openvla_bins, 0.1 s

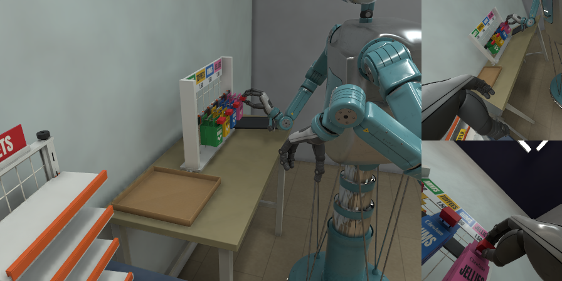R 163 -201 1677, -94 -17 31, 3 -91 -42, 11, tips 16 34 124, 26 60 126, 10 61 125. L 228 74 879, 3 91 40, 63 29 -72, 70, tips 15 -4 125, 24 -89 126, 7 -90 126. Base. Camera 703, -4 -91 -40

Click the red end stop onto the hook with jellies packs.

128 128 128 128 128 128 33 128 127 128 128 129 128 128 129 128 128 128 128 128 128 128 186 128 128 128 128 128 128 128 128 128 128 128 128
